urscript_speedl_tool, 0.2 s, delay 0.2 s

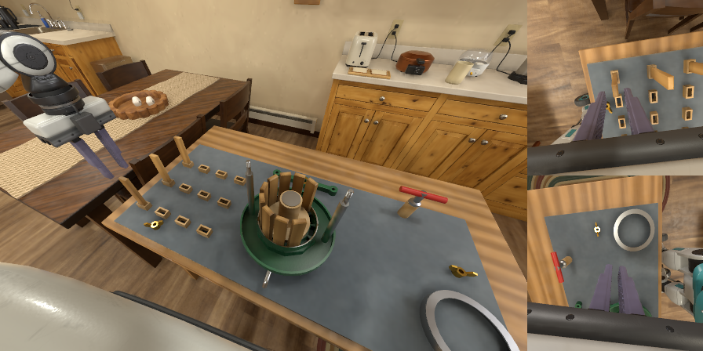R 406 207 118, 0 100 0, -62 0 -79, 12. L -396 335 352, 1 100 -1, 39 0 92, 32. Base. Head 17 46. Camera 520, 0 72 70, 100 0 0

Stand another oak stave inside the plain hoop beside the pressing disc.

speedl(in_tool([0.000, 0.000, 0.000, 0.00, 0.00, 0.00]), a=5) # right
rq_move(232) # right
speedl(in_tool([0.001, -0.001, 0.051, 0.00, 0.00, 0.00]), a=5) # left
rq_move(191) # left
set_base([0.000, 0.000, 0.00])
set_head([0.00, 0.00])
